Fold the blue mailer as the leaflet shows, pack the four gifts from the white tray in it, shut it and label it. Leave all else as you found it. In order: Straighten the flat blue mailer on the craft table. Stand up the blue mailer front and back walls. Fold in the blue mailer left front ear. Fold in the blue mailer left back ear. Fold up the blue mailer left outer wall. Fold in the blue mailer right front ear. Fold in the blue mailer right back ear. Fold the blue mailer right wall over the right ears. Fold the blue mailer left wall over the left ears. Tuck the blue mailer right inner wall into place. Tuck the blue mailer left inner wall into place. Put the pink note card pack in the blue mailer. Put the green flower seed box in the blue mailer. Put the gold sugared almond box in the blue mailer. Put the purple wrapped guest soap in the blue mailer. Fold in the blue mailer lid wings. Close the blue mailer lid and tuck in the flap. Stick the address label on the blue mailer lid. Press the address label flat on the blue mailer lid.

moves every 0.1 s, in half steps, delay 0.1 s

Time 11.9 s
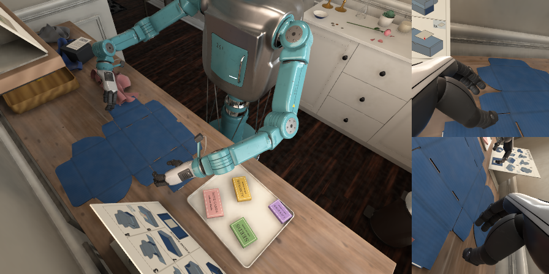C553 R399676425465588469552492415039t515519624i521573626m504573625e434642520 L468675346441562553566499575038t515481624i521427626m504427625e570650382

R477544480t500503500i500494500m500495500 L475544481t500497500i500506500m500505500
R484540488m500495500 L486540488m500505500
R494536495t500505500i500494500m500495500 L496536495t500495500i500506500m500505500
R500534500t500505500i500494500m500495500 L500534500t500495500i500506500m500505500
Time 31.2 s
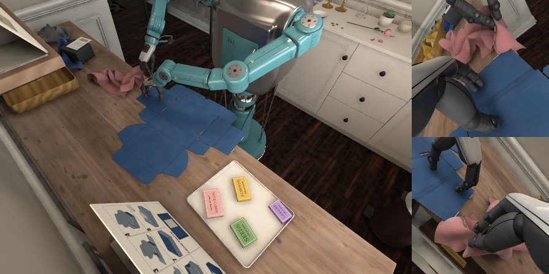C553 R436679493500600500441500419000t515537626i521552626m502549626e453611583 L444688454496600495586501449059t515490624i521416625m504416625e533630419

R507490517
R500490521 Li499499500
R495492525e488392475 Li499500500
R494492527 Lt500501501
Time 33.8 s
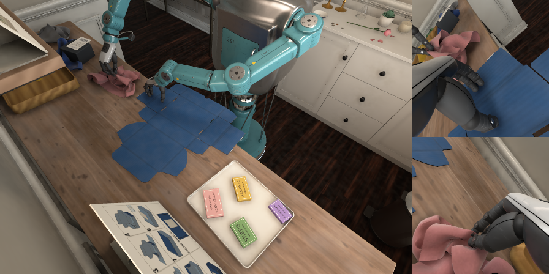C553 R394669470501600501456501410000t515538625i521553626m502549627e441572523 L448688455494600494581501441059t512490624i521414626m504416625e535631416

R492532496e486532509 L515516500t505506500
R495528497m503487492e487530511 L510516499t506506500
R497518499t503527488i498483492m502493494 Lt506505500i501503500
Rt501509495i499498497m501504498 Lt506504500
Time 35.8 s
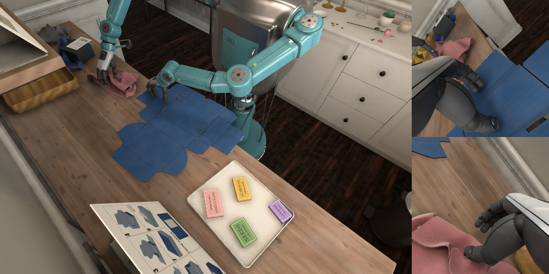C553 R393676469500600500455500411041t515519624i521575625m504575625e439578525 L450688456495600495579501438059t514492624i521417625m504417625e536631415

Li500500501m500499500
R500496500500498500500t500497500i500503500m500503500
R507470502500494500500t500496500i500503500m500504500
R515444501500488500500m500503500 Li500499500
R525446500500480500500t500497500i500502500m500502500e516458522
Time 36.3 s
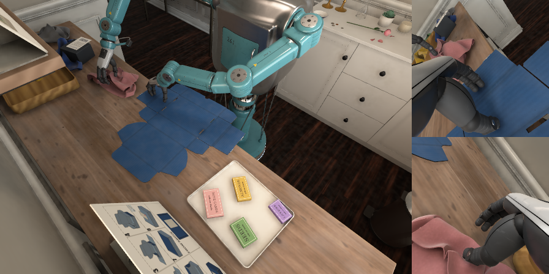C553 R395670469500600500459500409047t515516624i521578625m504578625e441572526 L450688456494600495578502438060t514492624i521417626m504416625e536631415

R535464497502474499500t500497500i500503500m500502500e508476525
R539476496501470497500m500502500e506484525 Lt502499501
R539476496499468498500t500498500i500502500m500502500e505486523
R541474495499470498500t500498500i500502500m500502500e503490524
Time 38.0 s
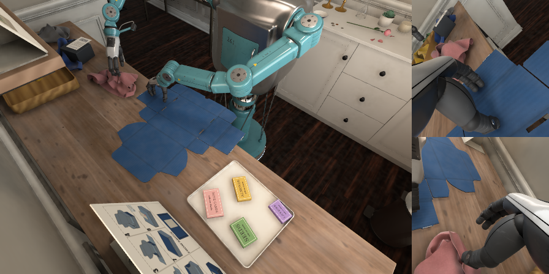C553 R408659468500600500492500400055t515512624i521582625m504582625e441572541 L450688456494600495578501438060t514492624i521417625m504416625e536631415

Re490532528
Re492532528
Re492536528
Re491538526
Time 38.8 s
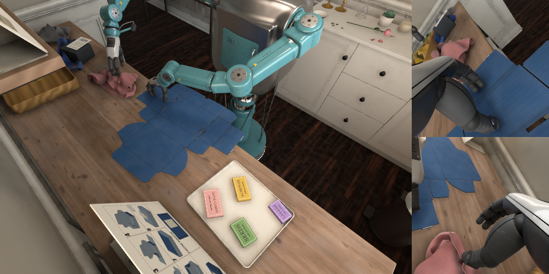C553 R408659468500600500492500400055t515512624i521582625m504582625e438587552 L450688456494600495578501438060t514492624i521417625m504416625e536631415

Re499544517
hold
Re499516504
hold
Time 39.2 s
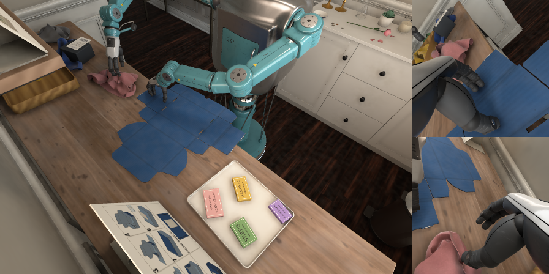C553 R408659468500600500492500400055t515512624i521582625m504582625e438593554 L450688456494600495578501438060t514492624i521417625m504416625e536631415

hold
hold
L511480494501498497500
L524450488505494496500t501496500i500503500m500502500
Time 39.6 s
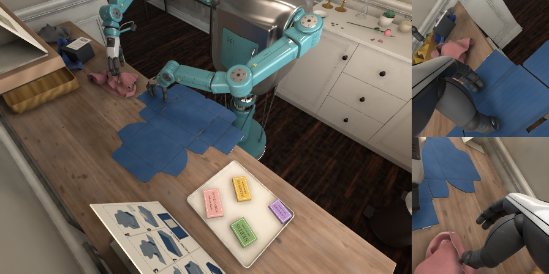C553 R408660468500600500492500400055t515512624i521582625m504582625e438594555 L451688455496600495579500438059t515491624i521416626m504416625e536631414

L550446473513484496500t501494500
L580470460520478491500t501483499i500510499m500505500
L592484452524474490500t500496500i500503500
L594486451524472490500t500497500i500505500m500504500e592512427
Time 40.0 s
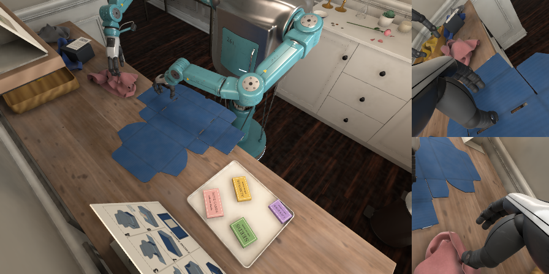C553 R408659468500600500492500400055t515512624i521582625m504582625e438594555 L465679448500600507587504450042t516479624i521424625m504421625e549631399

L596488453524472488500t499500500i500503500m500504500e596508434
L596488453524474488500t500497500i500505500m500504500e601508443
R500500500 L596488453524474488500i500505500m500504500e606508451
L594488453524474490500t500497500i500504500m500506500e611502460
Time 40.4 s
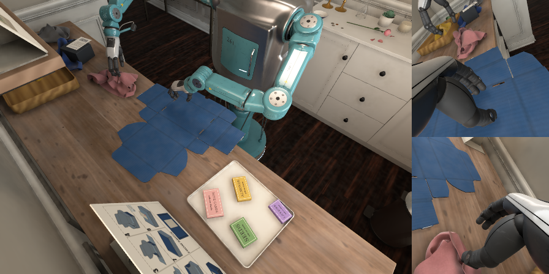C553 R408659468500600500492500400055t515512624i521582625m504582625e438594555 L485676439503597524595504469037t515479624i521428625m504425625e570633386

L596490453526474490500t500497500i500505500m500504500
L597494454525474488500t500494500i501505500m500506500
L598504458524474488500t500497500i501504500
L599512462522474491500t500495500i500505500m500506500
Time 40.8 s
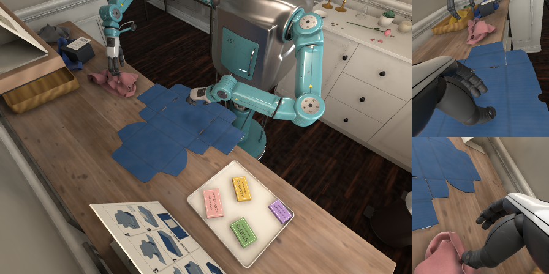C553 R408659468500600500492500400055t515512624i521582625m504582625e438593555 L505675430504591541599501488026t515474624i521434625m504432625e595632381

L602518463522474489500i500505500
L600518466524474488500t500494500i500505500m500506500
L600518466524474490500t500496500i500505500
L600516464522474491500t500497500i500505500m500504500
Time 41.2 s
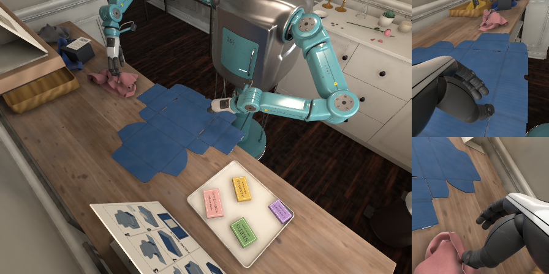C553 R408659468500600500492500400055t515512624i521582625m504582625e438593555 L526678424500583556600495507015t515469624i521440625m504438625e621627383

L600516464522476491500t500496500i500505500m500504500
L593516468522478491500i500505500m500504500
L558512479515484493500t500496500i500505500m500504500
L522504491505494496500t500496500i500505500m500504500
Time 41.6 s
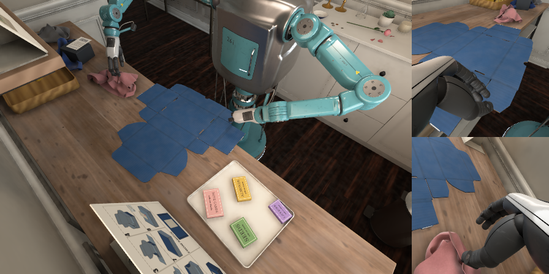C553 R408659468500600500492500400055t515512624i521582625m504582625e438593554 L544681418495574567597487522005t516465624i521446626m504443625e637617389

Lt499496500m500504500
L498500501t499496500m500504500
Lt500496500m500504500
Lt500495500
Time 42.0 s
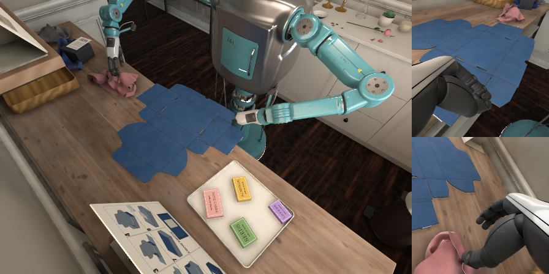C553 R408659468500600500492500400055t515512624i521582625m504582625e438593554 L544681418495574567597487522000t515461624i521449626m504448625e637616389

Lt501494498i499505498m500501499
R499498503 Lt502485494i499511495m500504497
R497494505496498501500 Lt503475488i498518492m500508496
R495490510492498501500 Lt504470485i498521490m500510496
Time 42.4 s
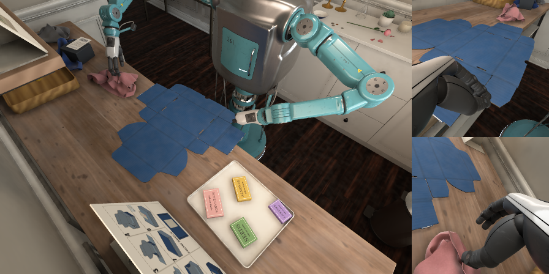C553 R407659469500600499493499400055t515512624i521582625m504582625e438593555 L544681418495574567597487522000t514456623i522450625m504451623e637616389

R494488514490498501500e507494523 Lm501508496
R493486519486496502500e508492527 Li498520489
R492480521482496502500e511496534
R489478525480498502500e513502540
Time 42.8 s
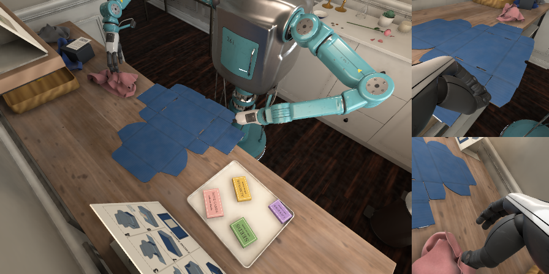C553 R406656472499599489495489401055t515512624i521582625m504582625e440593561 L544681418495574567597487522000t514454623i521450625m505451624e637617389

R485474526477500505500e518502543 Le500500500
R484474528471502507500e521506548
R481474531467506508500e525512551 Le497498499
R479476534467510508500e525520553
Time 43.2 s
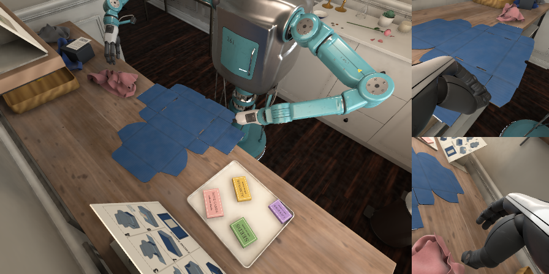C553 R402650477493595469495468405055t515512624i521582625m504582625e444594571 L544680418495574567597487522000t514454623i521450625m505451624e637616389

R477482533466514511500e529530552 Le499500498
R474484531464518512500e528536550
R474492531466522511500
R476502531470526510500e534550540
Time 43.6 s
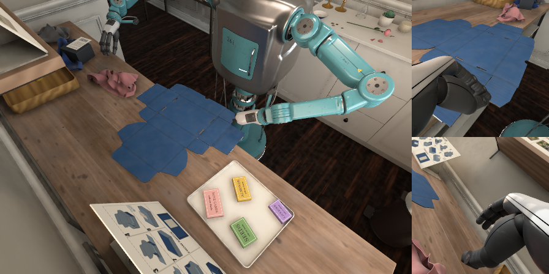C553 R397646483481583448486445418055t515512624i521582625m504582625e451601581 L544681418495574567597487522000t514454623i521450625m505451624e637616389

R479514526471528507500e531562532 Le498502501
R482524516477528505500e528570521
R484532503480530504500e524578509
R490544495490528501500e521580500
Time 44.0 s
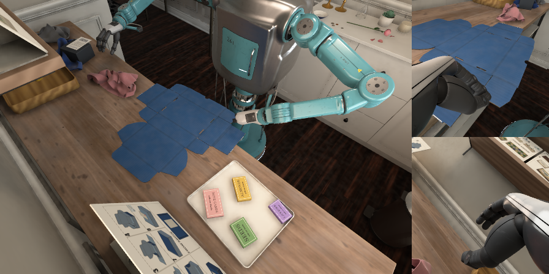C553 R392650486466572440473431433055t515512624i521582625m504582625e456615586 L544681418495574567597487522000t514454623i521450625m505451624e637616389

R497546484498522501500e515576489
R505550471506516498500e510570478
R512552458514508498500e502564468
R514550451523500499500e495558459
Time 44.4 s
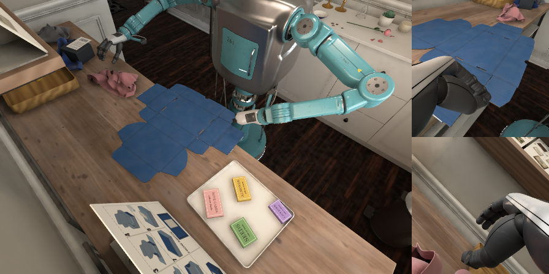C553 R392660481460575447464434434055t515512624i521582625m504582625e458630582 L544681418495574567597487522000t514454623i521450625m505451624e637616389

R513546450530494503500e489548453
R519538448537484505500e484538449
R528528443538474507500e478528444
R539518439536466507500e477522442
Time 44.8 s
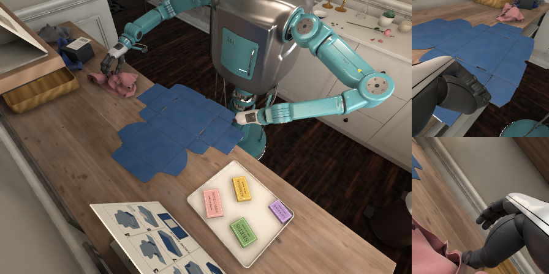C553 R397669470463585462474451417055t515512624i521582625m504582625e455639571 L544681418495574567597487522000t514454623i521450625m505451624e637616389

R549510436535458510500e477514440
R558500438531450511500e475508441
R561492441527446512500e475504443
R562484445521446512500e478500444
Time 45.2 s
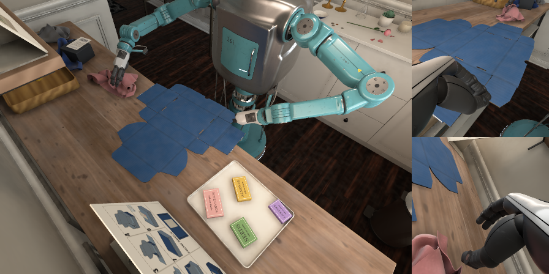C553 R408670457467590471508472404055t515512624i521582625m504582625e450641559 L544681418495574567597487522000t514454623i521450625m505451624e637616389

R560478450517446514500e479496448
R558476458513448515500
R554476464511450513500
R547476470508454512500
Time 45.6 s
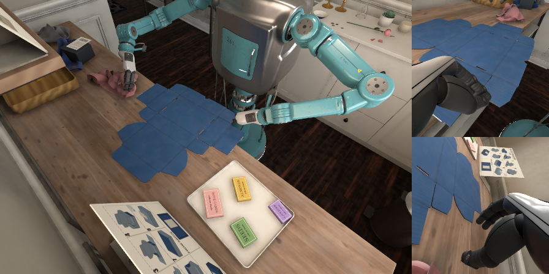C553 R421665448469589468546484412055t515512624i521582625m504582625e446640548 L544681418495574567597487522000t514454623i521450625m505451624e637616388

R541478477506460511500
R532482483503468510500
R525486488502476506500
R517490493501484504500
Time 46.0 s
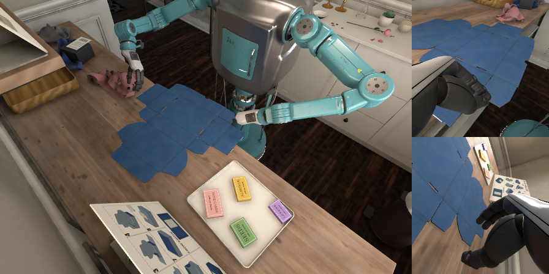C553 R428661444471588463567491426055t515512624i521582625m504582625e444638542 L544681418495574567597487522000t514454623i521450625m505451624e637616388

R509494495501492502500
hold
hold
hold
R500520500t500505500i500496500m500496500
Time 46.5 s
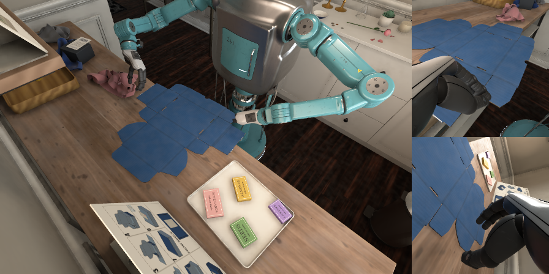C553 R429660443472588462569492428055t515512624i521582625m504582625e444638541 L544681418495574567597487522000t514454623i521450625m505451624e637616388

R500542500502500499500t500509500i500492500m500493500
R500552500t500513500i500488500m500488500
R500550500t500511500i500488500m500488500
R500550500t500510500i500489500m500488500
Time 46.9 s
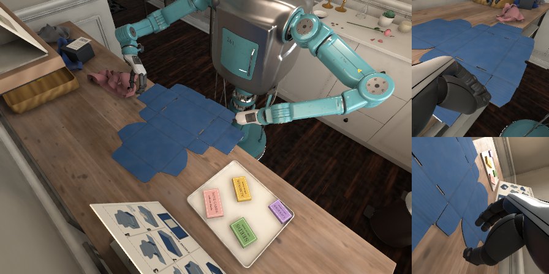C553 R429669443472589463569492428036t515522624i521572625m504572625e446641542 L544681418495574567597487522000t514454623i521450625m505451624e637616388

R499550498t500502500i500496500m500495500
R499550498t500502500i500495500m500495500
R500550500t500503500i500495500m500495500 L500502500
R500544500 L499516498
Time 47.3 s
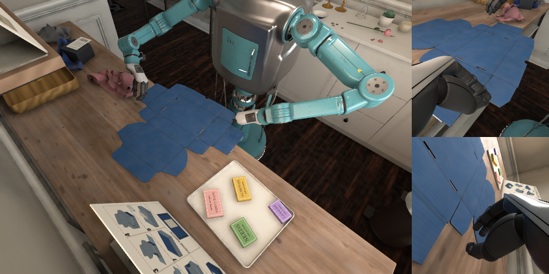C553 R429679443472589463569492428022t515527624i521564625m504563625e449645542 L544681418495574567597487522000t514454623i521450625m505451624e637616388

R500536500500498500500t500504500i500495500m500495500 L498530494
R500534500t500504500i500495500m500495500 L498536492
R503532501t500504500i500495500m500495500 L495534491
R511520503t500504500i500495500m500495500 L492522488
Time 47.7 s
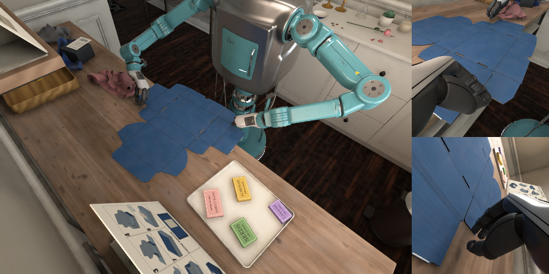C553 R429687443472589463570492429010t515532624i521557625m504557625e450648541 L544687417495574567597487522000t514454623i521450625m505451624e635620388

R520506504500502500500t500504500i500495500m500495500 L488508481
R524502509500506500500t500504500i500495500m500496500 L488500475500504500500
R523502512500510500500t500504500 L490500470500510500500
R521502514502510499500t500505500 L493500466500512500500
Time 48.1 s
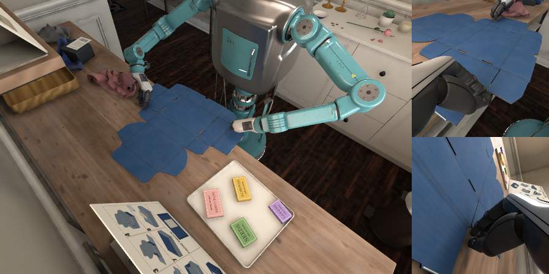C553 R433689444471588463568492427000t515537624i521551626m504551625e452649545 L542688412497574567597487520000t514454623i521450625m505451624e632622387

R521500512502510499500t500505500e502494525 L493500466500512500500
R521500512500512500500t500505500 L493500466500512500500
R520500510500512500500t501508497i500495498m500497499 L495496470498510501500m500508496
R513502508t502518493i499489495m500494497 L499472484498506501500
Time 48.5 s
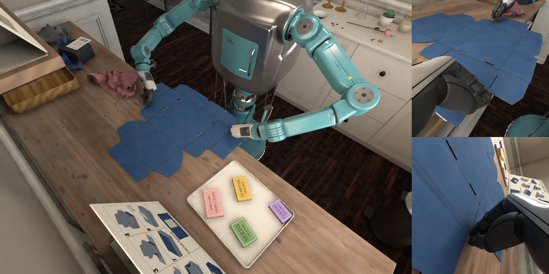C553 R437688447468589466561492421000t515540625i521550626m504551625e453648550 L541688405503574567598487511000t514454623i521450625m505451624e629624386

R505502503500502500500t503526487i498483491m500491495 L503448497
Rt504530484i497480489m501491494 L503458503m499509495
Ri497480490m501492495
Rt505527486
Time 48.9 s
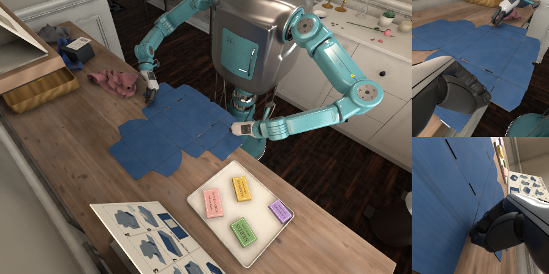C553 R439689447467589467560492420000t514545623i521549625m506548624e453648550 L541681404503575566599487510000t514454623i521450625m505451624e630621386

hold
hold
R504478513502500499500t505523488i497483491m501493496 L471502469508488504500
R516456524504498499500t503512495i498492496m500499499 L441506441514474510500
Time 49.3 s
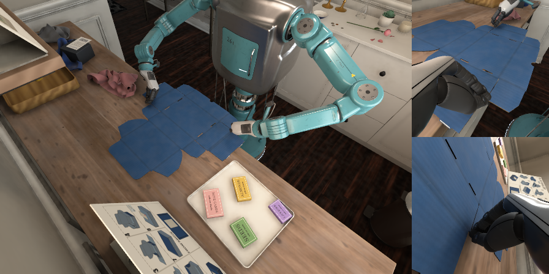C553 R439688448468589467560492420000t514545623i522549625m504548624e452647551 L540681404503574567599487510000t513453622i521450625m504451624e629622386

R548460520505496496500t502494501i500509501m500509501 L428508426515468514500e460530492
R583482509509492495500t501494501i500505500m499506501 L429510428513466515500
R602492505511492494500t501489502i500508500m500509501 L428510426513466515500
R604492505511492494500t500494501i500503500m500503501 L429510428515466514500
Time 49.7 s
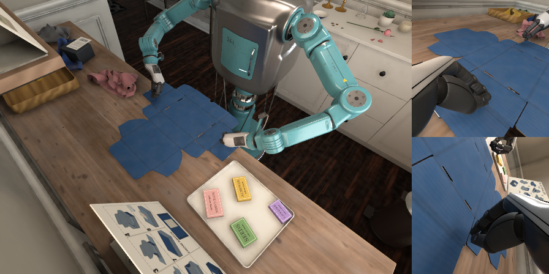C553 R451682451471591471563495422000t515541623i522555625m504555625e452647553 L525682389480566573595494531000t513453622i521450625m504451624e620630384

R602494505510492493500t500492500i499507500m500507500 L429510428515466514500
R602494503510490493500t500497500i500502500m500503500 L429510430515466514500
R604496503511492494500t500493500i500507500m500507500 L429510430515466514500
R603500501511492494500t500497500i500502500m500503500 L429510430513466515500e435534508
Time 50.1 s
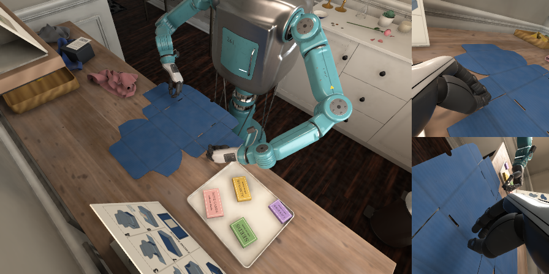C553 R473681452476594476567498426013t515533624i521561625m504561625e455651547 L509683374457554572585499552000t513453622i521450625m504451624e608639386

R601510499508496493500t500493500i500507500m500507500 L429512430513466515500e428530510
R600520498505498494500t500498500i500502500m500502500 L433510435512468513500e426528513
R602526497505500494500t500493500i500507500m500507500 L456508460509478508500e451518509
R594526497505500494500t500489500i500511500m500510500
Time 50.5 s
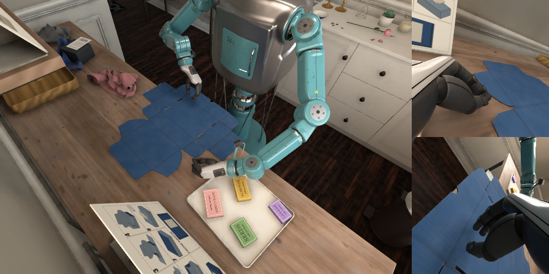C553 R495683452480596480569499427024t515527624i521566625m504567625e462660540 L494685360437541565572500570000t513453622i521450625m504451624e594644388

R561526500501500497500t500484500i500515500m500515500
R523526499t500482500i500517500m500517500
R500528500499500503500t500482500i500517500m500518500
R497530499497498503500t500487500i500513500
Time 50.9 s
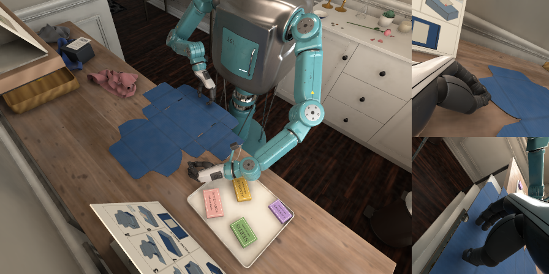C553 R505689452481597481569499427060t515509624i521584626m504585625e467664539 L493685360435541564570500571000t513453622i521450625m504451624e594644388

R498532501i500510499
R500528500499500503500i500506499
R498518501i500504499
Ri500499500 L495500504
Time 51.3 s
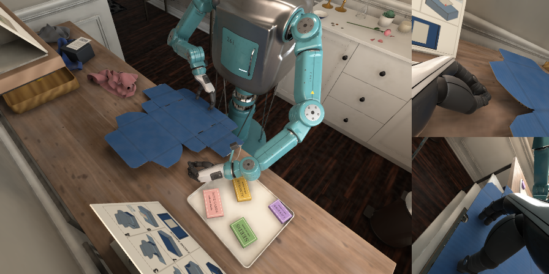C553 R505695452479596480569500428081t515499624i521597625m504594625e469664541 L493685360435541564570500571000t513453622i521450625m504451624e594644388

L474500525506500505500
R500500500i500497501 L451500549509500510500e474532523
L438502562512500513500e467538529
L438504562510500512500
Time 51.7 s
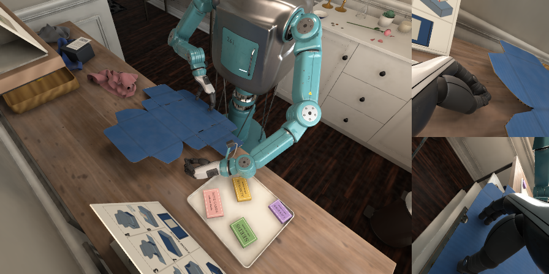C553 R505695452479596480569500428081t515499624i521595625m504594625e469664541 L486685366433535566570500571000t513453622i521450625m504451624e590649392

L436502562506500506500
R499492498498500501500 L441500559
R502456487495500504500 L462498539
R502422472490500509500
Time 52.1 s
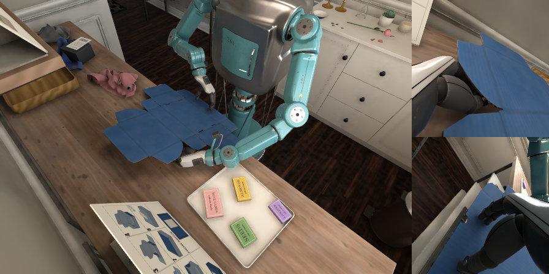C553 R505694452479596479569499428080t515499624i521594626m504594625e468664540 L474685379432530567570500571000t513453622i521450625m504451624e584652395

R492432450483500518500
R481464433476500524500
R475484422473500527500
R473492421471500528500
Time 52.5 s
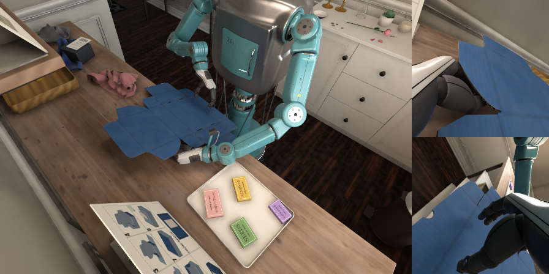C553 R502682440466588467569499428080t515499624i521594626m504594625e468664529 L473685379432530567570500571000t513453622i521450625m504451624e584652395

R464506421471500528500
R460520427472500526500
R470530453482500516500
R488536483
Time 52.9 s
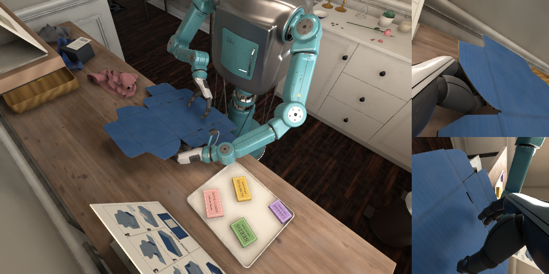C553 R494683423451573452569498428080t515499624i521594626m504594625e470665526 L473685379432530567570500571000t513453622i521450625m504451624e584652395

R499538498
R501536502
R501530502 Lt505478488i498518491m501507496
Lt505482491i498515493m501506497
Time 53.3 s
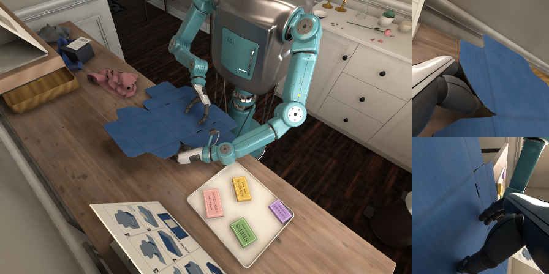C553 R494688422451570449569496428080t513499624i518593626m504594625e472666528 L473685380432530567570500571000t513453622i521450625m504451624e584652395

Rt503500500 Lt505479490i498517492
R496520501i504503499 Lt505477488i497519491m501508496
Rt504501500 Lt505476486i496518490m501508495
Rt505501501i505503500 L497498499500500500500t506476487
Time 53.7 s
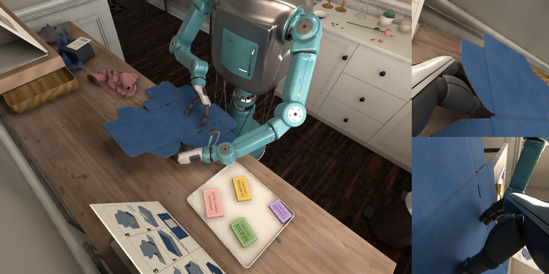C553 R494688422451570449569496428080t512498624i517593625m504594625e472666528 L473685380432530567570500571000t512452622i521452625m503451624e584652396

Rt505502501i505503500 Li498518490
R496520501504498501500t506502501 L503492501499508498500i498517491
Ri506504500 L507478508497522497500
Rt506502501 L512468513494532495500
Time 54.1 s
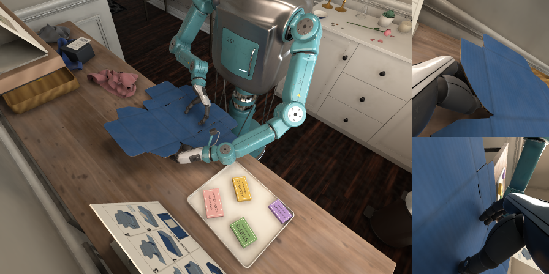C553 R494688422450570449569496428080t513499624i518593625m504594625e472666528 L474684380435530570573500568000t512452622i521453624m503450624e584651394

Rt507502501i507504500 L516466516494534495500
L518468517494534494500
Ri508504500 L519474521491534492500
R499522503t507502500 L520478523487534494500e491464478
